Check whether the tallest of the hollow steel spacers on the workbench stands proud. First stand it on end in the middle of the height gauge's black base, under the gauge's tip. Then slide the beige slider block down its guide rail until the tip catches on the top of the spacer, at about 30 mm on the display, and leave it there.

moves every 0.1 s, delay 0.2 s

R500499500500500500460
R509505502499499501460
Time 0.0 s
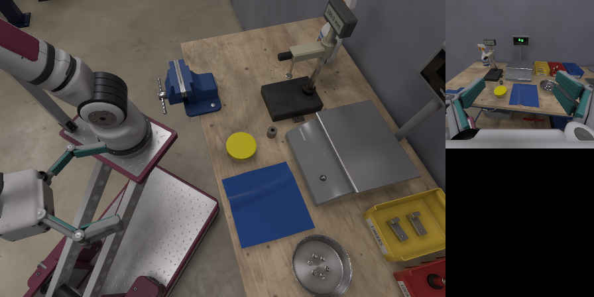C562 R457594285591521535536500407120e379547341

R524514504498498504460
R536522509497497506460
R541525517497497506471
R540525523497497506500
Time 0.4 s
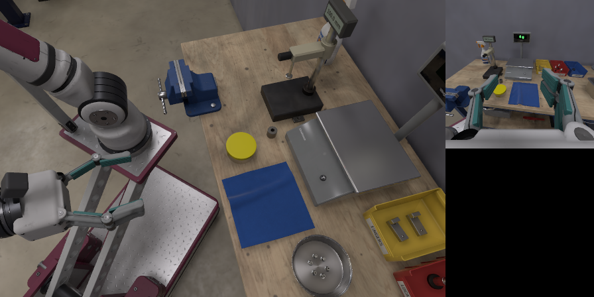C562 R467600287589526538539499408066e383546338

R539527529496497506500
R536527532497498506500
R535527534497498506500
R533527533497498506500
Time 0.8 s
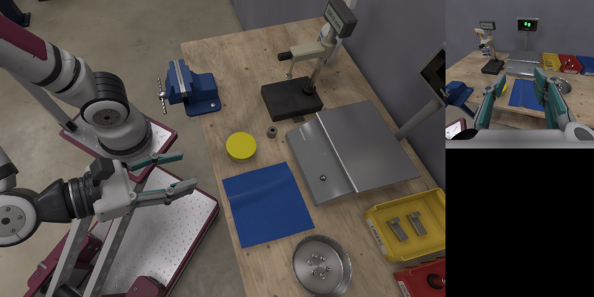C562 R484611299584535540543499410054e392543337

R534528533497498505500
R534527533497498505500
R533527532497498505500
R533527531497498505500
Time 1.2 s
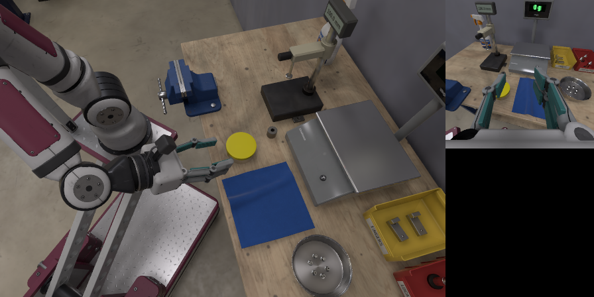C562 R500624313580543542547499412054e402541334

R533526530497498505500
R533526529497498505500
R532527530497498505500
R530528532497498504500
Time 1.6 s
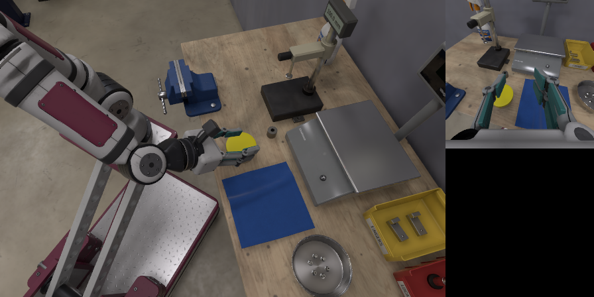C562 R515636327575550543551499414054e410544323

R526530533497498504500
R522532535497498505500e535524459
R517532535497498505500e544516479
R513533535497498505500e552507499
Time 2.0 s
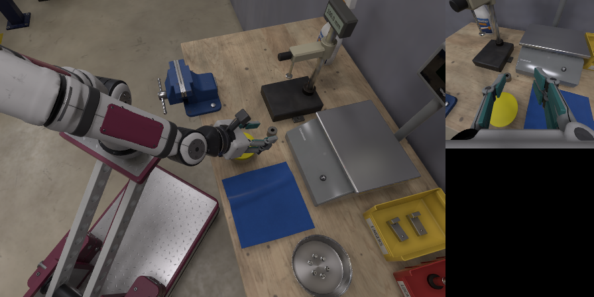C562 R528650341570557544554500416054e423553303

R511533533497498505500e555503511
R509529527497498505500e548503514
R504516514e527501511
R501505505e511499506
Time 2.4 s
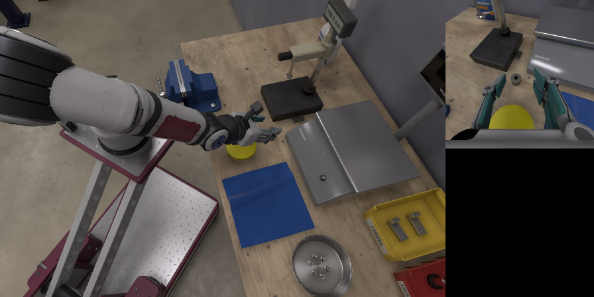C562 R533665356563563545557501418054e446556304

R499500501499500500500e503499503
hold
hold
hold
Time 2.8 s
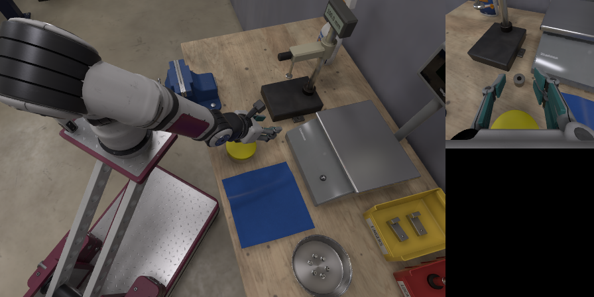C562 R534666357563564544557500418054e448556306

hold
hold
R499497499
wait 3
R503507503
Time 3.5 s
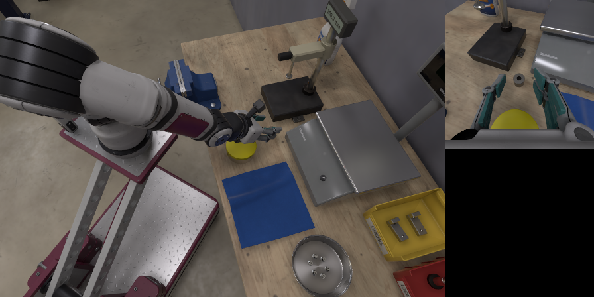C562 R533666357563564544557500418054e448556306

R508517506
R511522508
R510521507
R508519506
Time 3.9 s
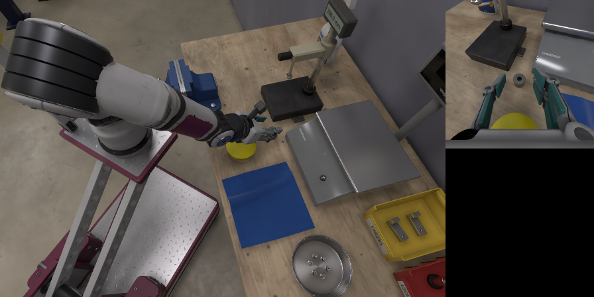C562 R535670358563564544557500418054e454558307

R506516505
R504510503
R502504502
R500500501
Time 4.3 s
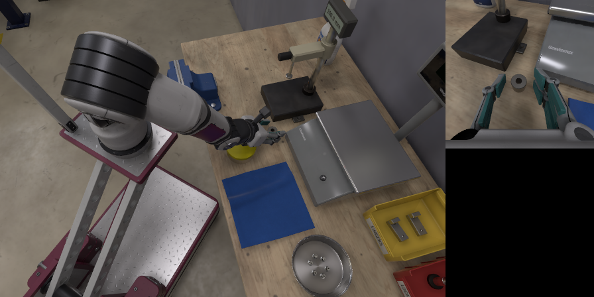C562 R540680362563564544558500418054e467564308

hold
hold
R499499499500500500460
hold
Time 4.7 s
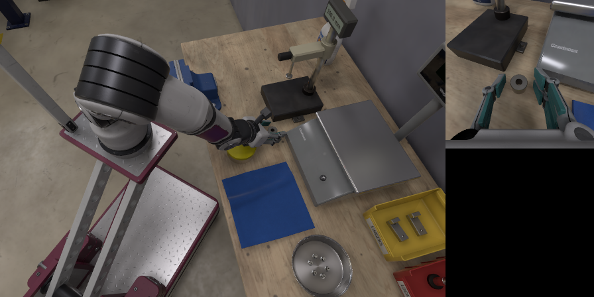C562 R540681362563564544557500418054e468564309

hold
hold
hold
hold
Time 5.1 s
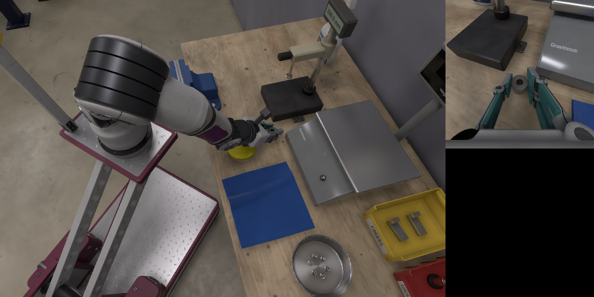C562 R540681362563564544557500418027e468564309

R499492500
R499479500
R501468504500498500500
R502464510500495500500
R504472518501490500500
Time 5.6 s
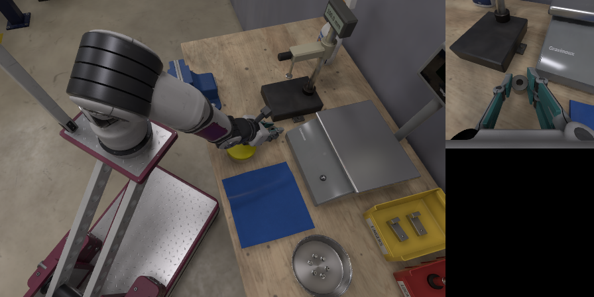C562 R540675362563565544558500418027e461560310

R507485525501485500500
R510496530501482499500
R510499532501481499500e521568446
R509499530501482499500e524575454
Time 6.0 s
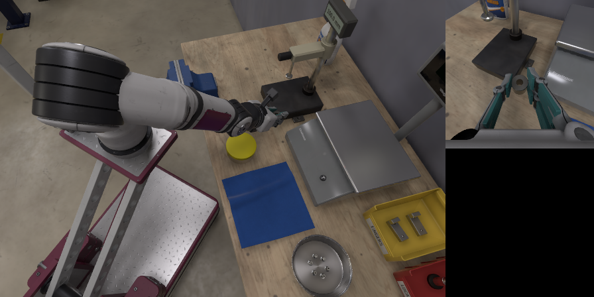C562 R543666371553565554571500429027e460570295

R508499528501482499500
R505499522500487499500
R502499512500494500500
hold
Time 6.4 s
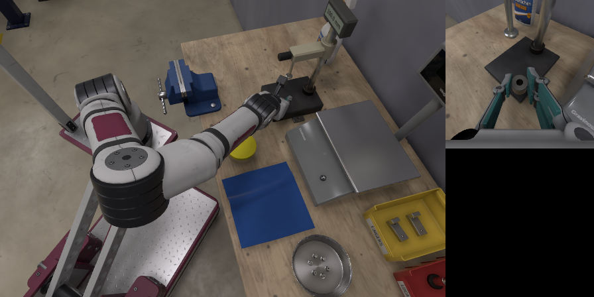C562 R547667384538564567587500451027e470598281

R499498501501499500500
hold
hold
hold
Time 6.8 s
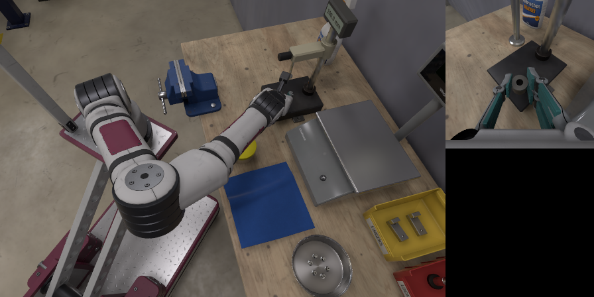C562 R548667386535564568589501454027e471601280

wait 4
R502501510
R506504520
R508506522
R507506516
